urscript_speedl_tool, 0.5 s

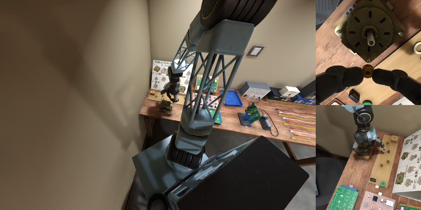R 114 697 595, 0 100 0, -53 0 85, 11, tips 0 -19 157, 30 101 174, 0 15 160, -30 97 175. Base. Camera 835, 0 80 61, 100 0 0

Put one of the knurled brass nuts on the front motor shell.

speedl(in_tool([0.009, 0.000, 0.001, 0.00, 0.00, -0.02]), a=5)
rq_move(255)
set_thumb([0.000, 0.000, 0.000])
set_index([0.000, -0.006, 0.002])
set_middle([0.000, 0.000, 0.000])
set_ring([0.000, 0.000, 0.000])
set_base([0.000, 0.000, 0.000])
